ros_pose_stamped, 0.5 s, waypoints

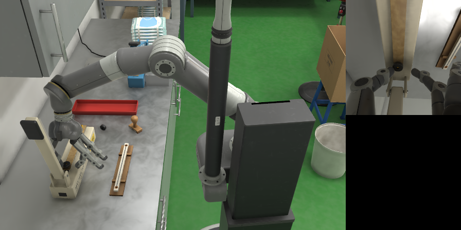R 93 651 1008, -26 5 -96, -15 -99 -1, 42, tips 0 -35 176, 30 121 160, 0 30 178, -30 122 159. Base. Camera -863 333 1980, 77 -5 -63, -8 -100 -2
pose: {position: {x: 0.0931, y: 0.6507, z: 1.0082}, orientation: {x: -0.989, y: 0.073, z: 0.132, w: 0.014}}
gripper: {position: 0.0423}
thumb: {thumb_x: 0.0000, thumb_y: -0.0354, thumb_z: 0.1762}
index: {index_x: 0.0303, index_y: 0.1208, index_z: 0.1604}
middle: {middle_x: 0.0000, middle_y: 0.0302, middle_z: 0.1780}
ring: {ring_x: -0.0303, ring_y: 0.1220, ring_z: 0.1594}
base: {forward: 0.0000, left: 0.0000, turn_left: 0.000}

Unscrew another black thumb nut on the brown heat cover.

pose: {position: {x: 0.0992, y: 0.6051, z: 1.0076}, orientation: {x: -0.989, y: 0.072, z: 0.131, w: 0.009}}
gripper: {position: 0.0383}
thumb: {thumb_x: 0.0000, thumb_y: -0.0317, thumb_z: 0.1756}
index: {index_x: 0.0303, index_y: 0.1250, index_z: 0.1565}
middle: {middle_x: 0.0000, middle_y: 0.0303, middle_z: 0.1779}
ring: {ring_x: -0.0303, ring_y: 0.1261, ring_z: 0.1554}
